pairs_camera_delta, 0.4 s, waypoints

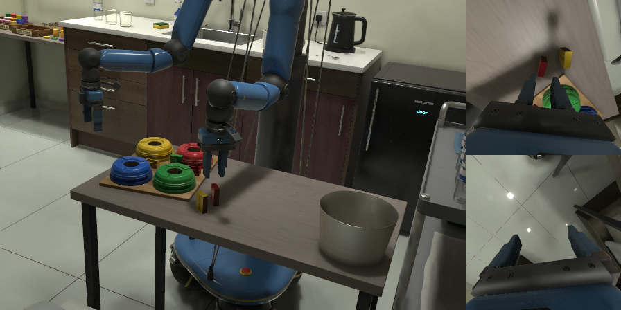R -490 -112 1706, -7 92 38, 55 36 -75, 94. L -52 46 1338, -10 91 40, -93 6 -36, 31. Base. Camera 653, 7 -92 -38

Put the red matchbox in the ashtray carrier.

R: position x=+0 y=+0 z=+0 | L: position x=+6 y=+11 z=-5 rotation rx=-1.3 ry=+4.3 rz=-0.2 | base forward=+0 left=+0 turn_left=+0.0
